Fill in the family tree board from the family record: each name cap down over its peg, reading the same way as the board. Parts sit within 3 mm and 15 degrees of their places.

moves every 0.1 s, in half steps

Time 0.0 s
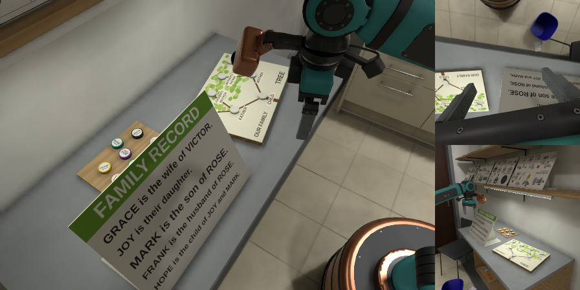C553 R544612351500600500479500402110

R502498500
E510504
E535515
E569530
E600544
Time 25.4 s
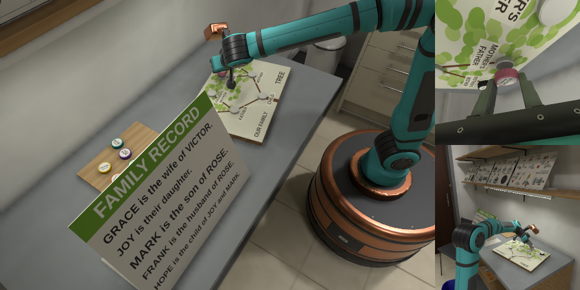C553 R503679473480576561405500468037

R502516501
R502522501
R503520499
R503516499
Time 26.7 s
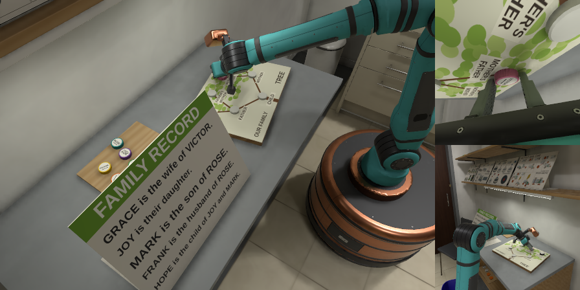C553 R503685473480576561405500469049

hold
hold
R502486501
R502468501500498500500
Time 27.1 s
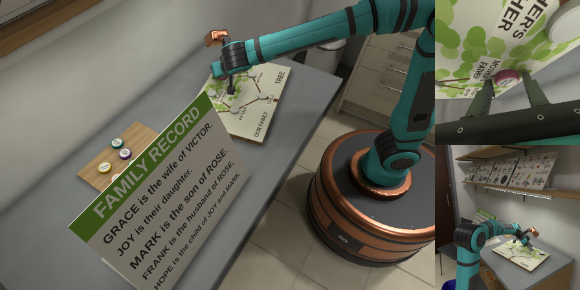C553 R503684473480576561405500469049

R497450494500490500500
R486440479500474500500
R473442461500460500500
R464452447502452501500
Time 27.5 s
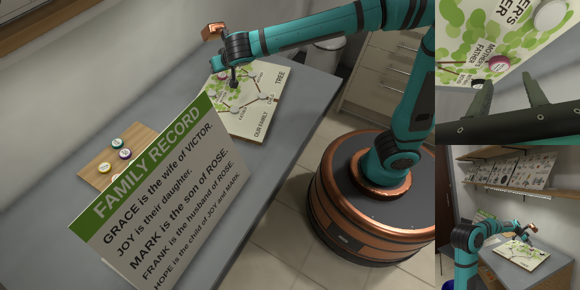C553 R501676470472576558410500456049

R455464437502450501500
R452474431502448501500
R450480426499448501500
R450482426500448503500
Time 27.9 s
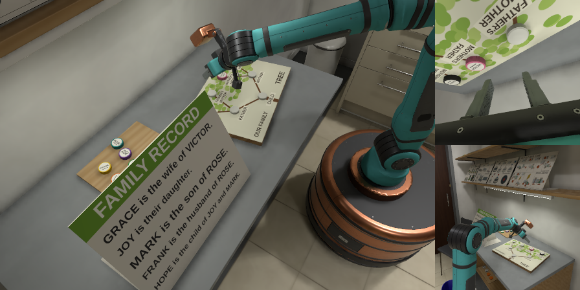C553 R493672459457576548426501432049

R450486425500448503500
R450488428500448503500
R450490427499448503500
R450492427499448503500
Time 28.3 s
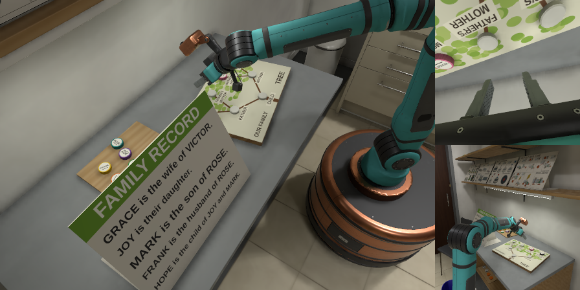C553 R484670447444576534449501414049

R449494424499448503500
R450494424499448503500
R450494424499448502500
R451494426500448502500
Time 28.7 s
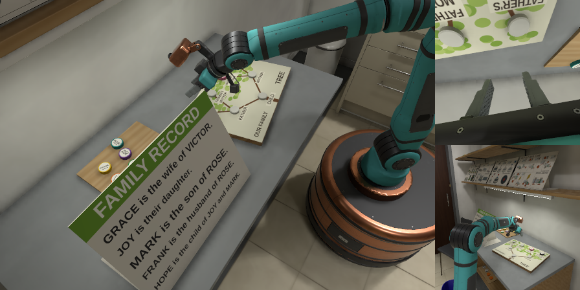C553 R476670435436575517475501403049

R451496425500448500500
R450496426498448502500
R450498425498448502500
R451500425498448502500
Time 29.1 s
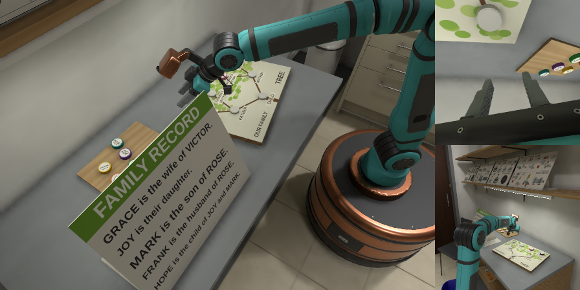C553 R468670423434575498504501400049

R452498425498448502500
R452500427498448501500
R452500426497446501500
R452500427497446501500
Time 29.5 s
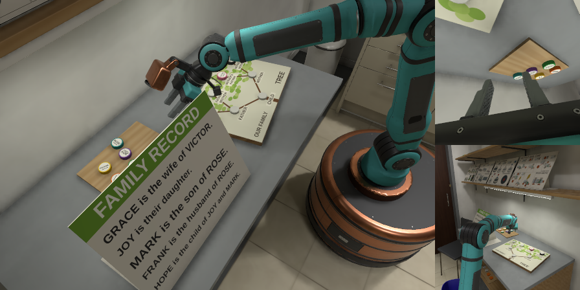C553 R460670411437575479532501405049

R452502425497446501500
R451502425499448502500
R452502425499448502500
R452504425499448502500
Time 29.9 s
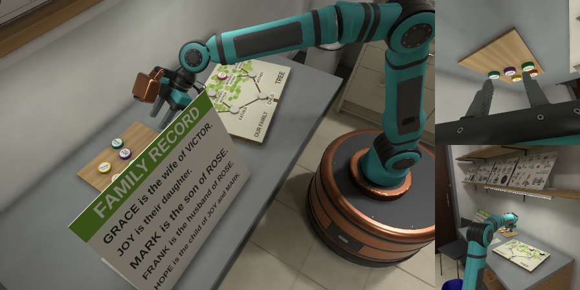C553 R452670399445574462558501419049

R454506427497448500500
R453508426497448500500
R456510425497448500500
R455512427498448501500
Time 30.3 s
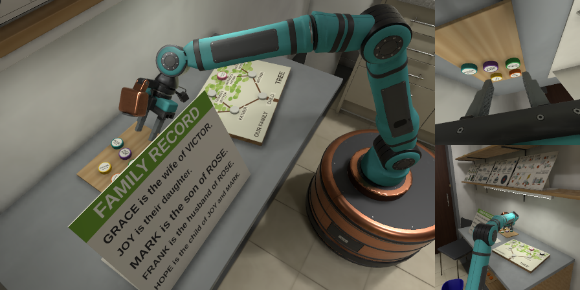C553 R444672387459574447579501439049

R459518429498448501500
R460526433496448502500
R468530442496454500500
R480528458497462499500
